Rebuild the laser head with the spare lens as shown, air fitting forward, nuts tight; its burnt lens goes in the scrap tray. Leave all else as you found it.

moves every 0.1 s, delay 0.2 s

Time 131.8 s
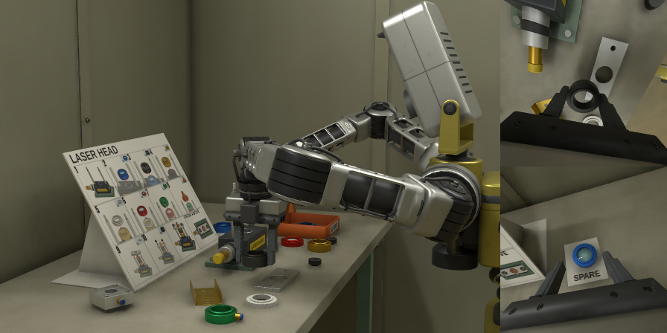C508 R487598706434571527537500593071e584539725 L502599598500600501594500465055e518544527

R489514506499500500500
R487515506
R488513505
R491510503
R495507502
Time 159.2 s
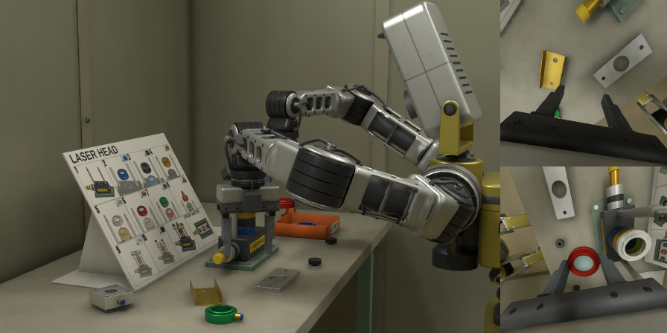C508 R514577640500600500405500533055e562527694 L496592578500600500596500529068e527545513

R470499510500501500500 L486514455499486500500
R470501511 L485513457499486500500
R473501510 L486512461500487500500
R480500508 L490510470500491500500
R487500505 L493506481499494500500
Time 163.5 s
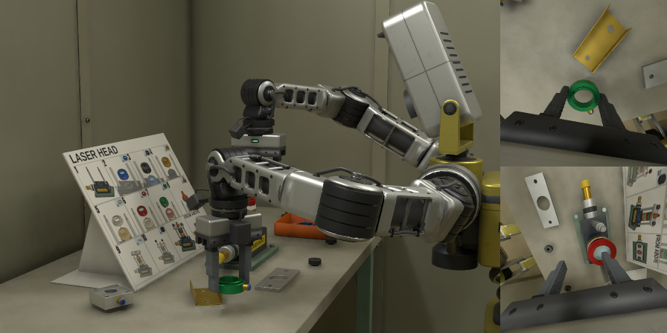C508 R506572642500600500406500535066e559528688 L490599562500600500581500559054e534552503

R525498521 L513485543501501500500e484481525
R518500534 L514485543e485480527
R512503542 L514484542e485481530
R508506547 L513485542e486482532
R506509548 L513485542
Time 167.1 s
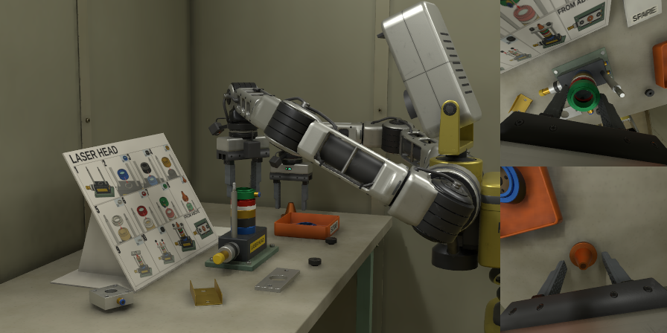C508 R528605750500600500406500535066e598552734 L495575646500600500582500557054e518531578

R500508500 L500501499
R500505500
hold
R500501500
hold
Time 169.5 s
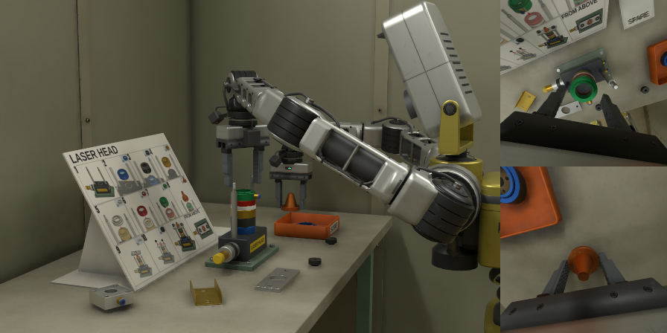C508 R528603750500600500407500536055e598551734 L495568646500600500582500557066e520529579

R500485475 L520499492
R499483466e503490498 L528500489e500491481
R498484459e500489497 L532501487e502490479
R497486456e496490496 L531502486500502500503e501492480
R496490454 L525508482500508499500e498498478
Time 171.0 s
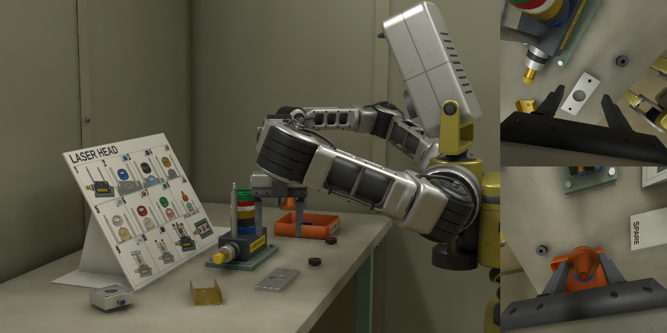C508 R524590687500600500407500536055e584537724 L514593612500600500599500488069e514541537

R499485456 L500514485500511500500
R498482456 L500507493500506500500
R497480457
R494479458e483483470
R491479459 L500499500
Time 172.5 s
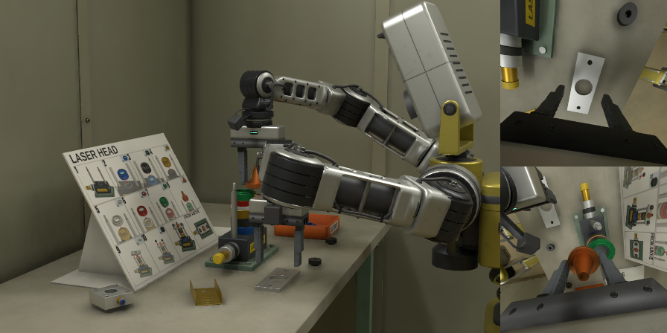C508 R500568644500600500407500536055e557528684 L513601603500600500594500465069e515546531

R494500503
hold
R500499500
hold
L500501500
R500500499 L500504500
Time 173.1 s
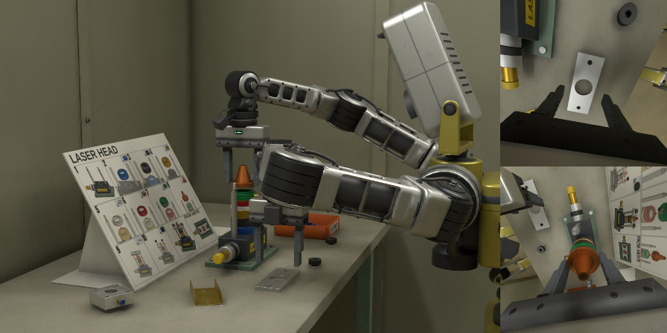C508 R495568646500600500407500536055e556530681 L513601603500600500594500465069e515546531

R500502499 L500507500
R500504500 L500511500500499499500
R500505500 L500515500e499503500
R500505500 L500515500
R500504500 L501512500
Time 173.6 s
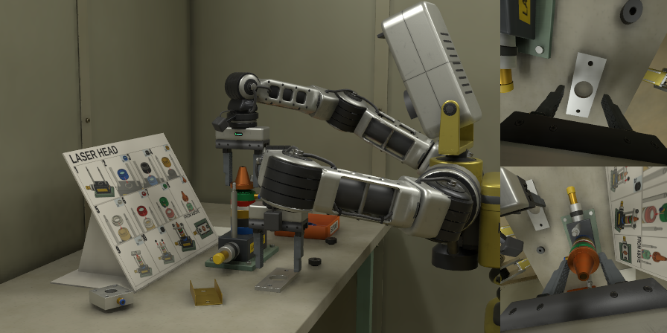C508 R495570646500600500407500536055e556530682 L513606603501600500594499466069e515548531

R500503501 L501508500
R500502500 L500505500
hold
hold
hold
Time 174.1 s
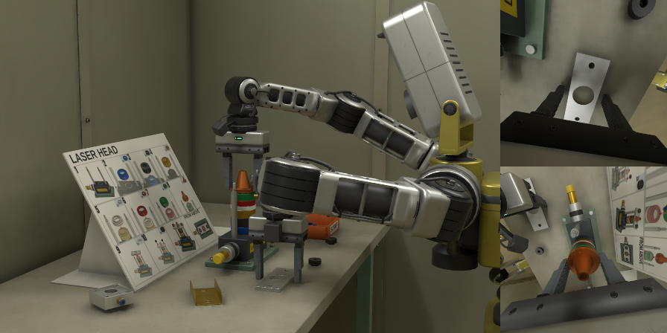C508 R495571646500600500407500536055e555531683 L513610603501600500594499465069e514549531

R500500500500500500511 L500500500500500500460
L500500500500500500460
L500500500500500500460
L500500500500500500490
L500500500500500500490
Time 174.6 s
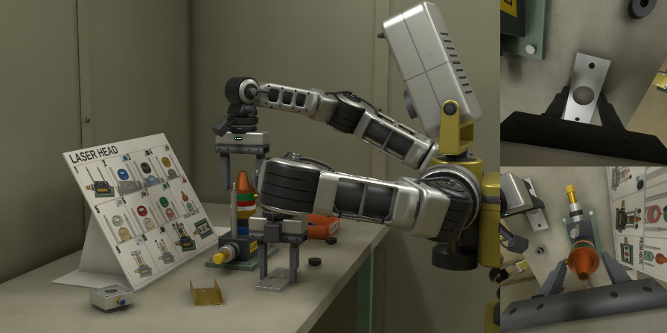C508 R495571646500600500407500536066e555531683 L513610603501600500594499465051e514549531

R500499500 L500500500500500500490
R500498500
R500491500 L500499500
R500484500 L500498500
R501479500 L500493500
R501478500 L500488500
R500478500 L500485500
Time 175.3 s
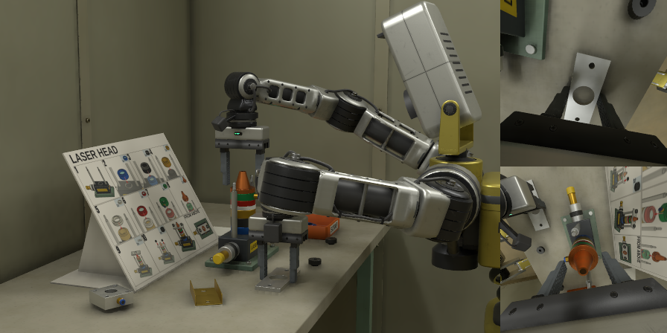C508 R495566646500600500407500536066e556529680 L513610603501600500594499465051e515549531

R500481500 L500486499
R500490499 L500491500
R500497500 L500496500
hold
hold
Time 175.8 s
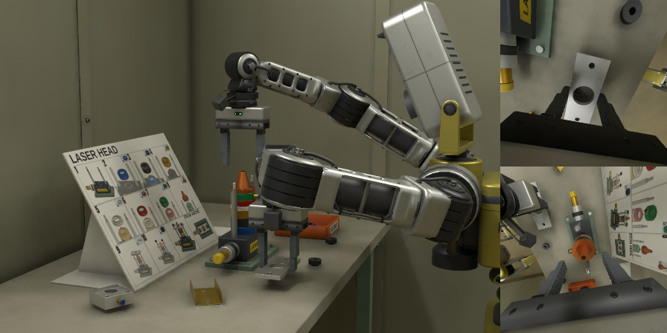C508 R495558646500600500407500536066e556526676 L513604603501600500594500465051e515547531

R503499502500499500489
R507498505500499500477
R515497511500499500500
R523498516500498500500e517490533
R531501520500496500500
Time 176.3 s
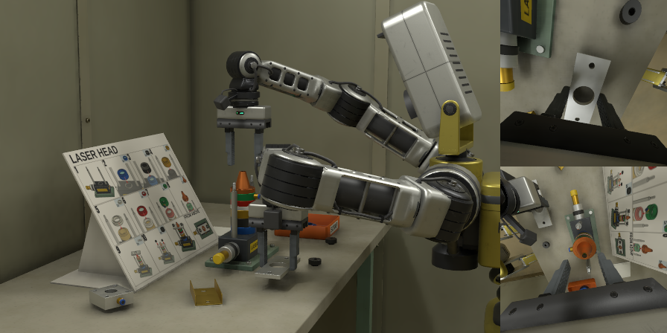C508 R497557647500600500406500535043e557526678 L513603603501600500594499465051e515547531

R536505522500496500500 L500499501
R536512522500495500500 L500495504
R535517521500495499500 L499489510
R533523519500496499500 L498482519
R531528518499496499500 L497476528
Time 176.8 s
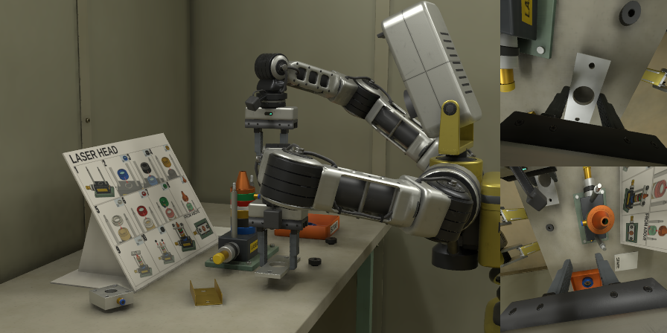C508 R513560657499600500404499528043e569523699 L513603604501600500594499465051e515546531

R529531518500495499500 L497472531e497482531
R527532517500495500500 L497468531e499481531
R526533516500496500500 L497464526e502481528
R525534516500496499500 L497461523
R524535516500495499500e520516521 L497459520
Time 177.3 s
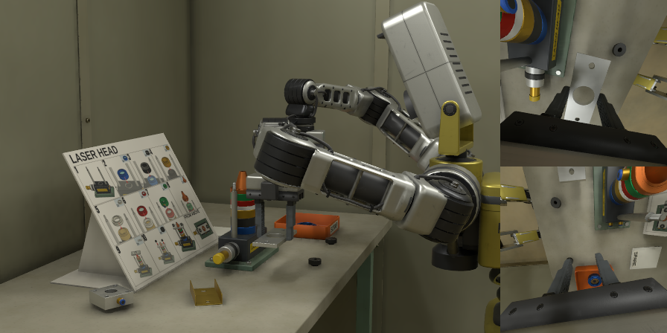C508 R530575667499600500402499520043e580530717 L512589617501600500594499465051e513539546

R523535516500495500500 L495459519
R524533515500496500500 L493459519500500501500
R522530514500497500500 L490461521
R517522511500497500500 L486466523
R511514507 L481473525
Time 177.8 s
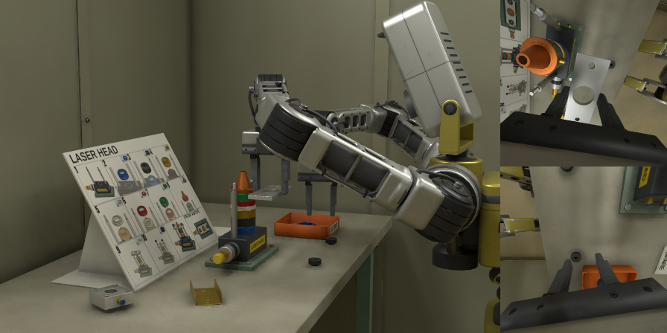C508 R544595676500600500401500511043e594542730 L509565630500600500594499465051e517528562

R506507503500499499500 L476483526
R502502501 L475493526e510499538
L479501520e508502530
L485503512e505504519
L492503505e502503509
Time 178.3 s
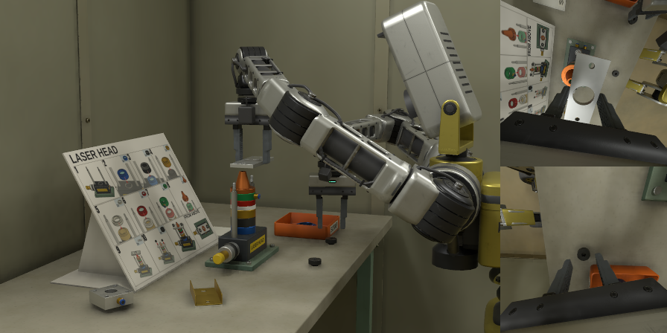C508 R548600678500600500400500509043e597544732 L498555643501600499594499465051e522526582

hold
hold
hold
R500504500 L500503500
R500508500 L500507501
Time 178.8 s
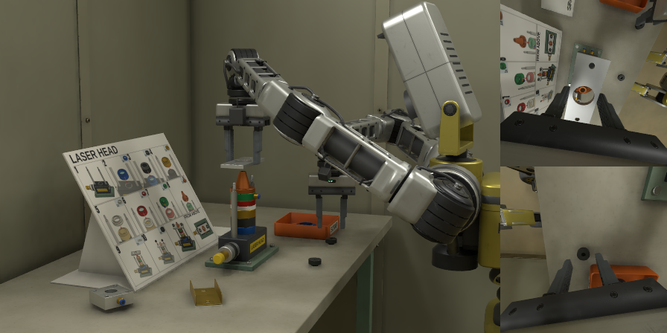C508 R548600678500600500400500509043e597544732 L495556646500600500594500465051e523527584

R501512500 L499512501
R500515500 L499514500
R500515500 L500514500
R500512500e500501501 L500513500
R501508500 L500511500
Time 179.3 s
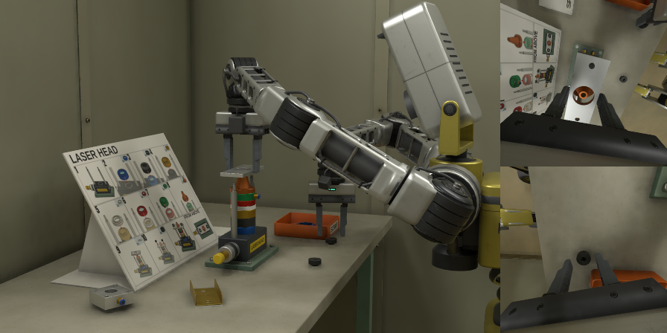C508 R548606678500600500400500509043e596547732 L495562646500600500594500465051e521529582

R500505500 L500509500
R500503500 L500509500
L500509500
L500506500
L500503500
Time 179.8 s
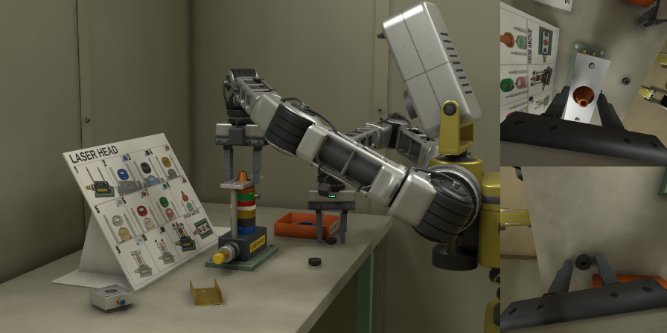C508 R548609678500600500400500509043e596547732 L495568646500600500594500465051e519532581

L500502500
hold
L500500500
hold
R500500500500500501460 L500501500500500500514
R500500500500500501460
R500500500500500500468 L500500500
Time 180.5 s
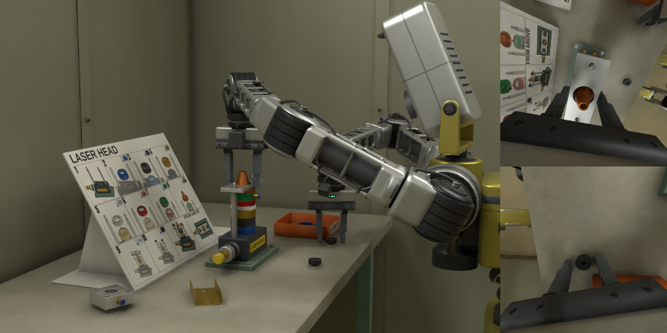C508 R548609678500600500400500509043e596547732 L495569646500600500594500465051e518533580

hold
hold
hold
L500498500
R500499500 L500493500
R500498500 L500487500
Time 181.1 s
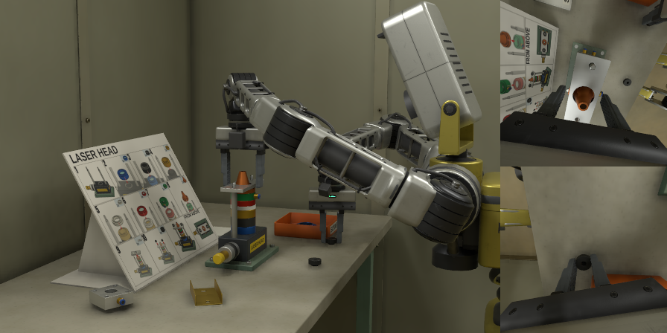C508 R548609678500600500400500509026e596547732 L495569646500600500594500465065e518533580

R500493500 L500482500
R500488500 L500480500e508489505
R500486500 L500482500
R500486500 L500485500
R500491500 L500491500
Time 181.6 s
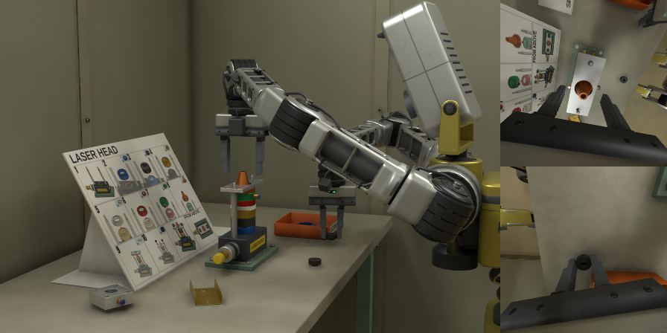C508 R548606678500600500400500509026e596546732 L495561646500600500594500465065e520529582

hold
L500500500
hold
R499499500 L500500499500499500490
R495495503500496500500 L502499498500498500500
R490490506500490500500 L505497496500495500487
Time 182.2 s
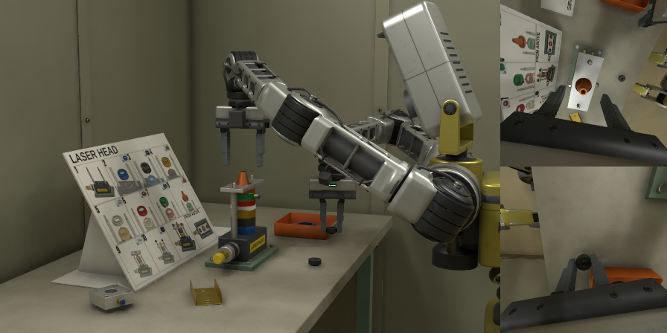C508 R548603678500600500400500509026e597545732 L495558646500600500594500466055e522528584

R480485507500480500500 L512494491500488500500
R470481507500472500500 L520494486500480500500
R463480502500468500500 L529499482500473500500e499490469
R459481497500466500500 L534506481500469500500e500490466
R458478494500464501500 L535516482500467499500e500493468
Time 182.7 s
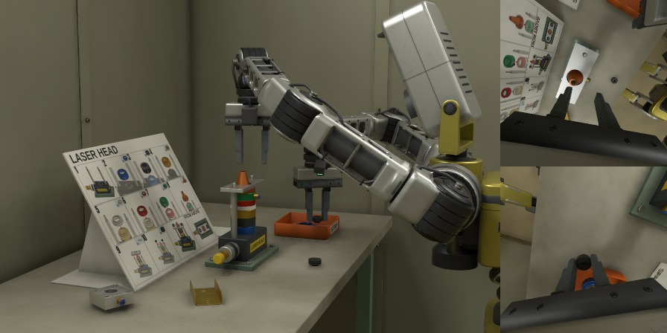C508 R536594681500600499405500469026e590543729 L504556640499600500600501494042e521524574

R460474493500464501500 L533525484500468499500
R466469494500464501500e475488478 L530532486500469499500
R471464493500465501500e479485477 L526536487500471499500
R476460492501466501500 L522539490500472499500
R479460489501467500500 L520540492500473500500
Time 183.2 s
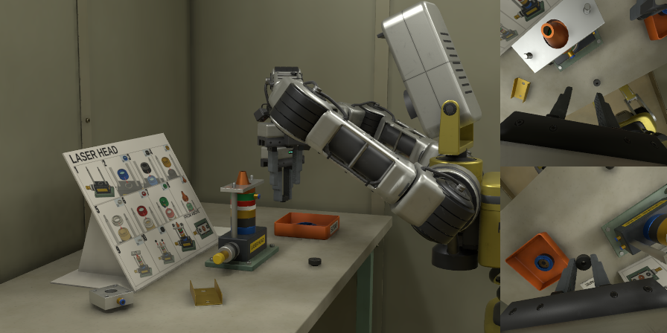C508 R517581679500600499439499421026e577540720 L519568632500600500589500545042e521522562

R480463482500468500500e483479468 L519541495500474500500e499502496
R480468475500470500500e483479464 L517541498500475499500e499501502
R480478469500474501500e481487463 L516540503500477499500
R481488467500479501500 L515537507501479500500
R485494473500485501500 L512527507501484500500
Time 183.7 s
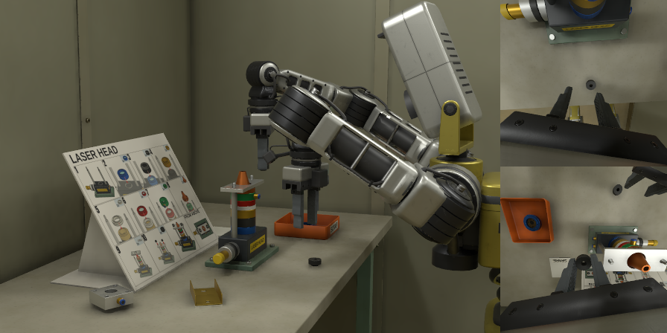C508 R506562669501600500493500400026e567530704 L530590629500600500558500582042e520523558

R490498482500491500500 L508516505500490500500
R495501491500496500500 L504508503500495500500
hold
hold
hold
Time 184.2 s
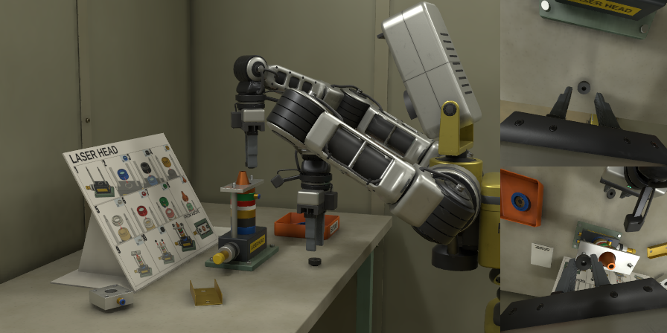C508 R500560658500600500513500401026e560529691 L534601632500600500539500592042e519525564

R500502501
R500505501
R500508500
R501510500
R501509500
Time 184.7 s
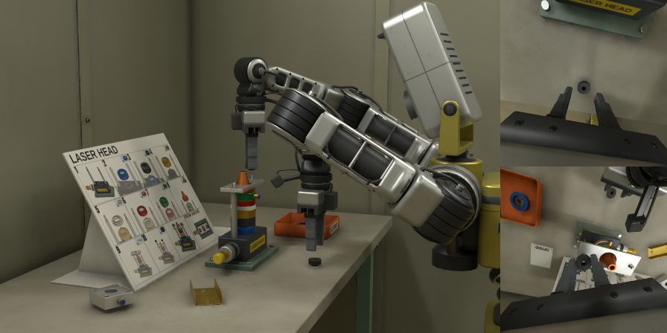C508 R500561659500600500513500401026e560529692 L534601632500600500539500592042e519525564

R500507500
R500505500
R500503500
hold
hold
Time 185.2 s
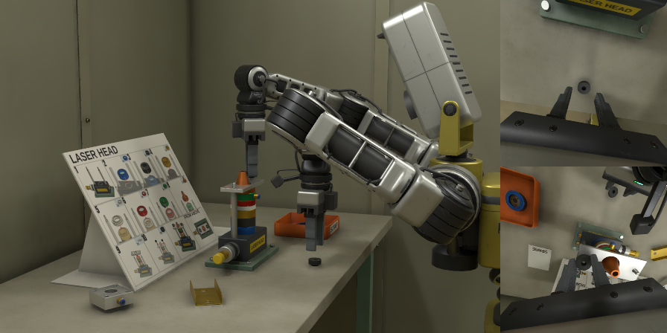C508 R500565658500600500513500401026e560531694 L534601632500600500539500592042e519525564

R500500501500523500500
R500501501501545500500
R500501501501554500500
R500501501500555500500e503491498
R500501501500555500500
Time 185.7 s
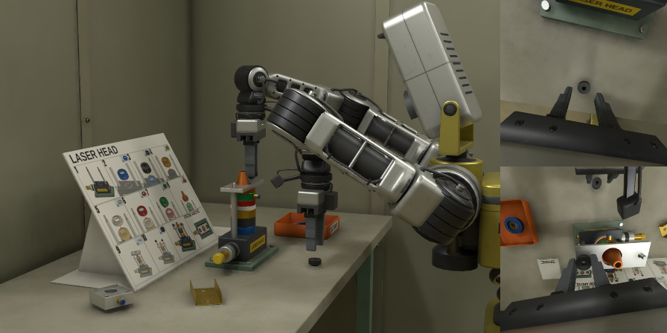C508 R500565658500600500471500404026e560531693 L534601632500600500539500592042e519525564

R500501501501555500500
R500501501501555499500
R500501501500555500500
R500501501500555500500
R500501501500555499500e504491495
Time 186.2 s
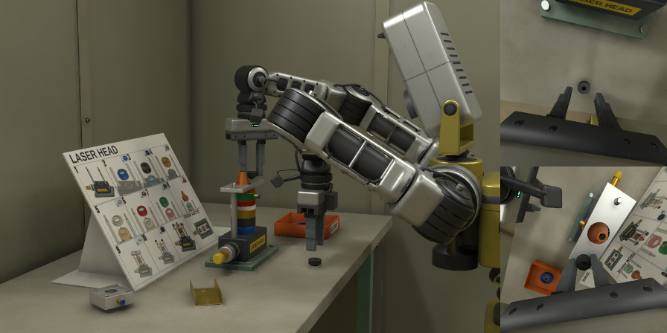C508 R500565658499600500401499486026e562526692 L534601632500600500539500592042e519525564

R500501501500555499500
R500501501500555499500
R500501501500555499500
R500501501500555499500
R500501501500555499500
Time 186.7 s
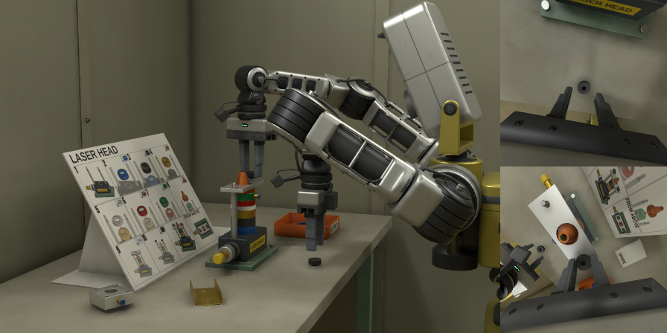C508 R500565658500600500436500577026e564522690 L534601632500600500539500592042e519525564

R500501501500555499500e504491493
R500501501500555500500
R500501501500554500500
R500501501500554499500
R500501501500555499500
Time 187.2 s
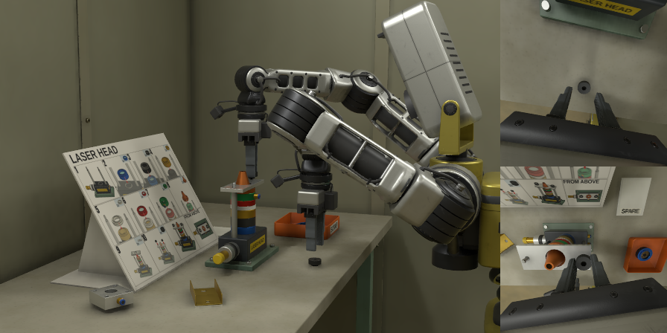C508 R500565659500600500523501597026e566519688 L534601632500600500539500592042e519525564

R500501501501555500500e505491490
R500501501501555500500e503494493
R500501501501555499500
R500501501500555499500e500499499
R500501501500555500500e500499500
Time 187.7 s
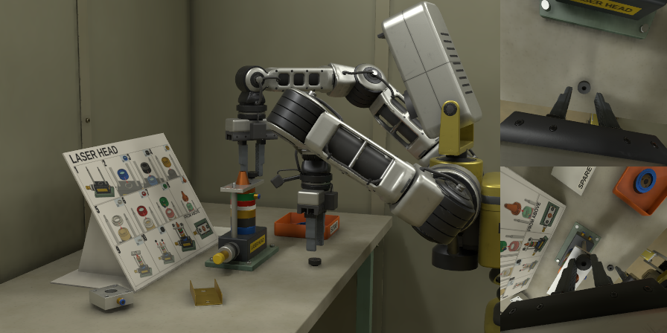C508 R500565659500600499598500521026e568515684 L534601632500600500539500592042e519525564

R500501501500551499500e499501501
R500501501500532499500
R500501501500512500500
hold
hold
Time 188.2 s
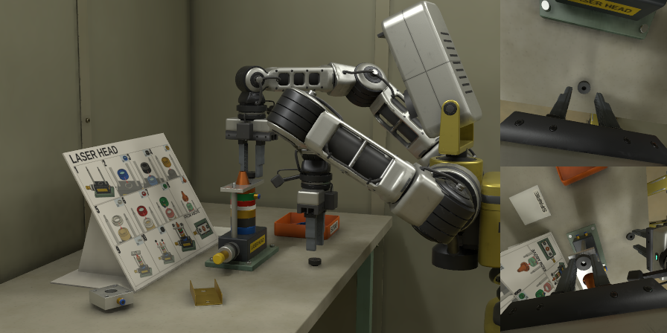C508 R500565659499600499589500454026e568515684 L534601632500600500539500592042e519525564

R500501501500500500511
L500500501
hold
hold
hold
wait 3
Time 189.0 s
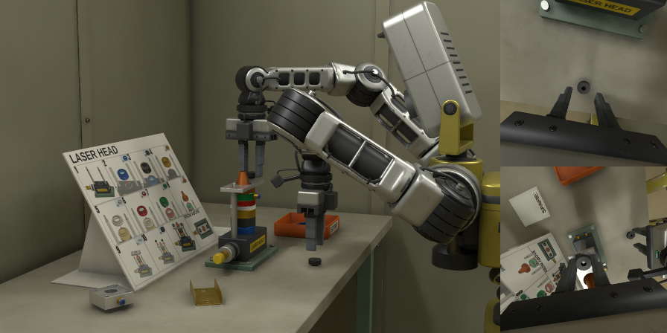C508 R500566659499600500588500453037e568514684 L534601632500600500539500592042e519525564

R500499499500496500500
R500499499500477500500
R500500500500456500500
R500500500500447500500
R500500500500446500500
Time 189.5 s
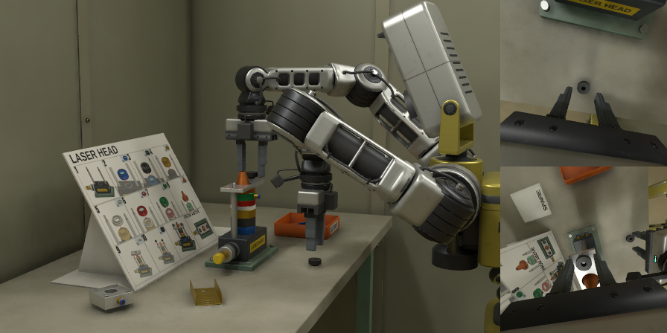C508 R500566659500600499597500475037e567516686 L534601632500600500539500592042e519525564

R500500500500445500500
R500500500500445500500
R500500500500445500500
R500500500500445501500
R500500500500446501500
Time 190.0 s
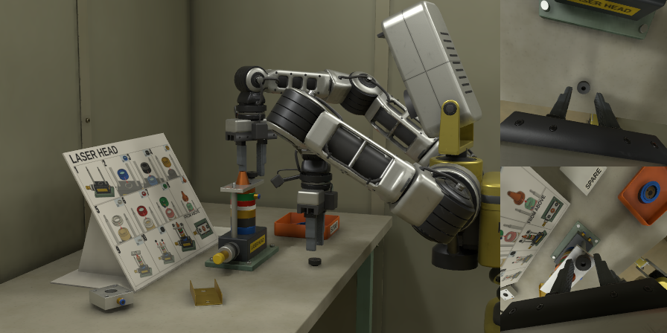C508 R500566659500600500579500562037e565520689 L534601632500600500539500592042e519525564

R500500500500446500500e497505502
R500500500500445500500
R500500499500445500500
R500500500500445500500
R500500500500445500500
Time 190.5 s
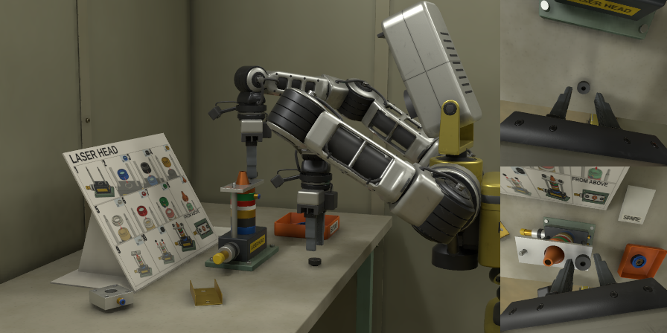C508 R500565659500600500478500598037e563525692 L534601632500600500539500592042e519525564

R500500501500445500500
R500501500500446500500
R500500500500446500500
R500500500500445500500e499504501
R500500500500445500500
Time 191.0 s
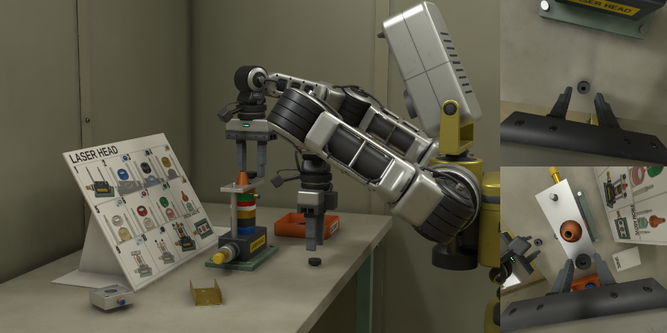C508 R500566659500600500405500532037e560529693 L534601632500600500539500592042e519525564

R500500500500445500500
R500500500500445500500
R500500500500446500500
R500500500500446500500
R500500500500445500500e501497499
